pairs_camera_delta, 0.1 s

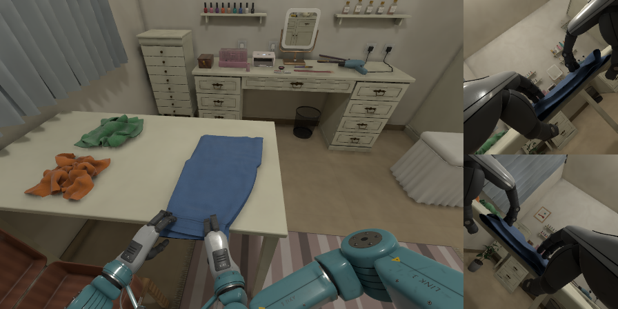R -56 224 541, -19 4 98, -17 -99 1, 56, tips 15 10 124, 21 82 126, 4 80 126. L -179 216 548, 29 6 95, -27 96 2, 54, tips 15 -11 125, 21 -80 125, 5 -80 125. Base. Head -5 41. Camera 1305, 0 -76 -65

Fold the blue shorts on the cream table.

R: position x=-1 y=-2 z=+1 grip=-8 thumb thumb_x=+0 thumb_y=+4 thumb_z=+0 index index_x=+0 index_y=-5 index_z=+0 middle middle_x=+0 middle_y=-5 middle_z=+0 | L: position x=+0 y=-2 z=-1 grip=-8 thumb thumb_x=+0 thumb_y=-4 thumb_z=+0 index index_x=+0 index_y=+5 index_z=+0 middle middle_x=+0 middle_y=+5 middle_z=+0 | base forward=+0 left=+0 turn_left=+0.0
